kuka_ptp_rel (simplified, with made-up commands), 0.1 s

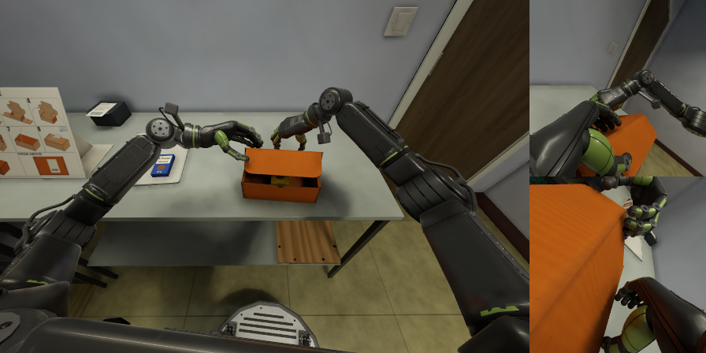R joints 72 15 -58 62 80 -70 -53, 615 -23 916, 22 -2 -97, 9 100 0, 62, tips 14 7 124, 21 84 125, 3 84 125, -12 84 122, -27 87 109. L joints 44 44 -37 97 116 -53 14, 482 83 1013, -36 -84 -40, -88 45 -15, 49, tips 15 -17 124, 21 -80 125, 4 -83 125, -12 -85 121, -27 -84 109. Torso joints 382. Base. Head 6 49. Camera 99 9 1348, 66 7 -75, 10 -99 0

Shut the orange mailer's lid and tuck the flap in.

R: PTP_REL {A1 0.00, A2 -0.02, A3 0.00, A4 -0.05, A5 0.01, A6 0.00, A7 -0.03}
R: GRIP(46.9)
L: PTP_REL {A1 -1.72, A2 -0.01, A3 0.34, A4 1.54, A5 -1.85, A6 3.38, A7 -1.07}
L: GRIP(54.0)
